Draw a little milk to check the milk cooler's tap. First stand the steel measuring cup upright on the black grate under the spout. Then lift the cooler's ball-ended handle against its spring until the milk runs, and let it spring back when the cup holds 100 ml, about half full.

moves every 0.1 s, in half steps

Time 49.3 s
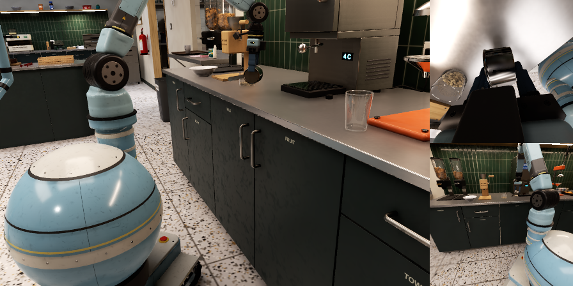C519 R542543614492600501467498406051e452424602

R519530485
R513530488
R508530493
R504526496501500498540
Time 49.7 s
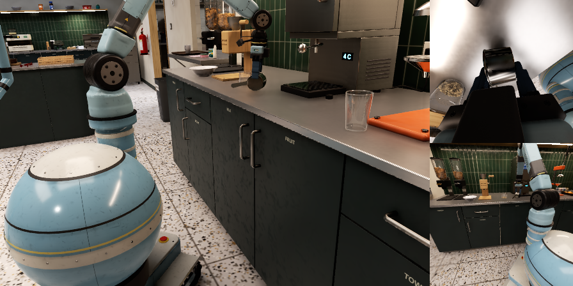C519 R545550612493600501467498406051e458427604

R504514497501500498540
R501502498500500500540
R500498500500500500534
hold
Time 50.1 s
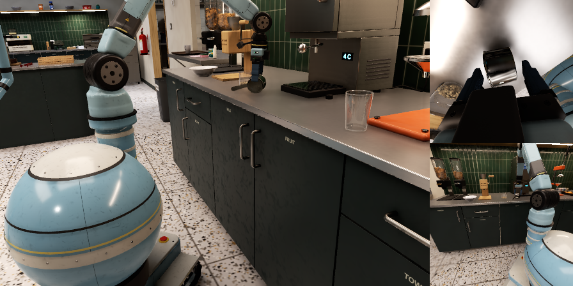C519 R545551612493600501467499405082e459428604

hold
hold
hold
R499496497
R501488498
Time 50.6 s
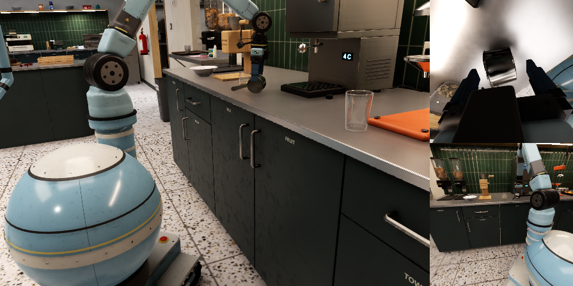C519 R545551612493600501467499406094e459428604

R501476498
R501464498
R501458498
R503464499
